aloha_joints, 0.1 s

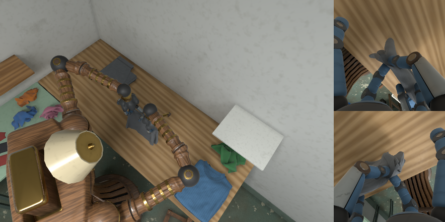R joints 4 101 -87 103 -86 88 63, 529 205 1116, 12 5 -99, -79 -59 -13, 3, tips 0 -11 174, 115 0 177, 0 11 172, -116 0 177. L joints 91 107 -80 142 -79 81 89, 442 391 1116, 12 6 -99, 79 60 13, 1, tips 0 9 175, 115 0 177, -1 -12 173, -116 0 177. Torso joints 321. Base. Camera 251 -399 2520, 25 42 -87, 90 -42 6
[1.588, 1.867, -1.390, 2.476, -1.387, 1.414, 1.559, 0.01, 0.000, 0.009, 0.175, 0.115, 0.000, 0.177, -0.001, -0.012, 0.173, -0.116, 0.000, 0.177, 0.064, 1.767, -1.520, 1.800, -1.501, 1.540, 1.103, 0.02, 0.000, -0.011, 0.174, 0.115, 0.000, 0.177, 0.000, 0.011, 0.172, -0.116, 0.000, 0.177, 0.321, 0.000, 0.000, 0.000]

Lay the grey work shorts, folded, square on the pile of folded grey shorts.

[1.599, 1.885, -1.336, 2.466, -1.363, 1.430, 1.550, 0.00, 0.000, -0.013, 0.159, 0.116, 0.000, 0.177, 0.000, 0.017, 0.151, -0.116, 0.000, 0.177, 0.068, 1.792, -1.498, 1.797, -1.497, 1.550, 1.098, 0.00, 0.000, 0.008, 0.160, 0.116, 0.000, 0.177, 0.000, -0.015, 0.152, -0.115, 0.000, 0.177, 0.321, 0.000, 0.000, 0.000]
